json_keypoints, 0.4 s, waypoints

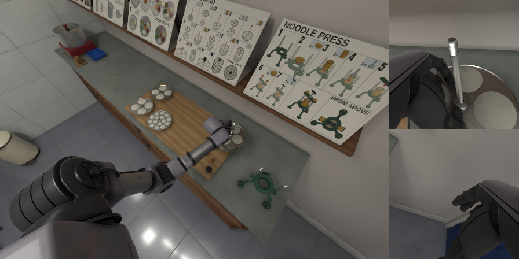R 523 -318 283, 0 -13 -99, 99 -11 1, 96, tips 15 -12 123, 26 105 124, 5 106 125, -16 106 122, -40 102 103. L 620 327 115, 27 -37 -89, -72 -69 7, 16, tips 16 -25 108, 23 -68 109, 5 -43 73, -11 -40 66, -27 -38 59. Base. Head 56 57. Camera 199 58 850, 30 46 -84, 83 -55 0
{"right": {"points": [523.4, -302.8, 402.5, 465.7, -311.3, 282.6, 580.9, -324.4, 284.2], "thumb": [15.0, -12.1, 123.1], "index": [25.9, 105.4, 124.4], "middle": [5.0, 106.3, 125.3], "ring": [-16.1, 106.2, 121.7], "little": [-39.7, 102.0, 103.2]}, "left": {"points": [587.9, 371.3, 222.1, 607.1, 314.7, 116.5, 632.9, 339.7, 114.0], "thumb": [15.7, -24.9, 108.1], "index": [22.8, -68.3, 109.1], "middle": [5.0, -43.4, 73.4], "ring": [-11.3, -40.2, 65.6], "little": [-27.1, -37.8, 59.0]}, "base": [0.0, 0.0, 0.000], "head": [0.984, 0.992]}

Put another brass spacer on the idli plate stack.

{"right": {"points": [523.0, -302.5, 402.2, 465.2, -311.0, 282.4, 580.5, -324.2, 283.9], "thumb": [15.0, -12.0, 123.1]}, "left": {"points": [511.8, 414.1, 230.6, 530.9, 357.4, 124.9, 557.4, 383.3, 122.3], "thumb": [15.7, -24.4, 108.2], "index": [22.7, -68.5, 109.1], "middle": [5.0, -43.6, 73.7], "ring": [-11.4, -40.3, 65.8], "little": [-27.2, -38.0, 59.9]}}
